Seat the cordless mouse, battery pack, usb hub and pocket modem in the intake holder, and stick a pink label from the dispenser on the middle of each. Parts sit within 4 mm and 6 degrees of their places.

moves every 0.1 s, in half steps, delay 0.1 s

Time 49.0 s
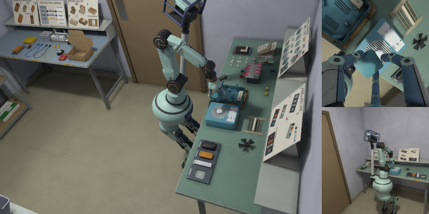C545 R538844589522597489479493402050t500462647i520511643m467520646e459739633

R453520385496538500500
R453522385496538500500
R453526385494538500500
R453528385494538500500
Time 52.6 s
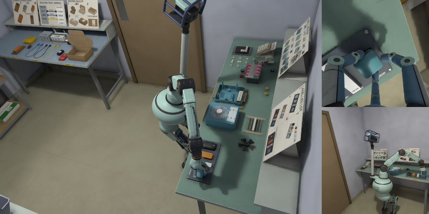C545 R487884465494597474401491490051t500462647i520511643m466519647e487777555

R506504504488500514500
R506504502490500510500
R506504502494500506500
hold
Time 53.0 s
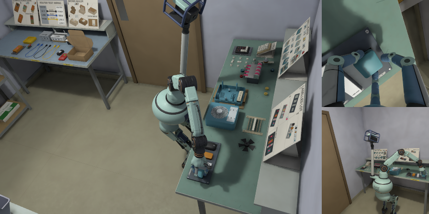C545 R488884466487594468402483491051t500462647i520511643m466519647e489776557

R502504500
hold
R500504500
Rt500509498m509491497
Rt500503499m503496499
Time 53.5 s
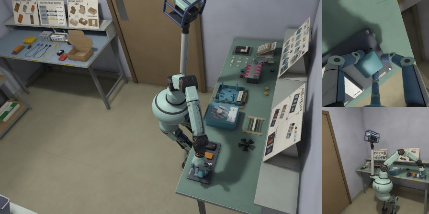C545 R488884466486593467402482491050t500462647i520511643m466520647e490776558

R500502500t500499500i501501500m499500500
R500498500t500496500i503502500m497501500
R500496500t500495500i505503500m495501500
R500488500t500491500i515509503m492503500
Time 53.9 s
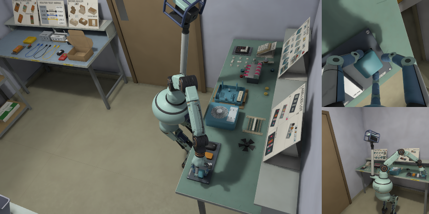C545 R488884466486593467402482491055t500460647i521512643m465522647e490776558

R498480500t500495500i515509503m495502500
R498476500t500498500i513507503m499501500
R500476500i507504501m501499500
hold
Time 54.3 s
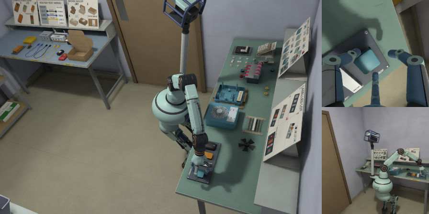C545 R488879466486593467402482491075t500454647i537522646m460523647e490773559

R500496500i502501500
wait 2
Rt500498500i502501501m499501500
Rt500490503i510506503m491505502
Rt500479503i520511503m480512502
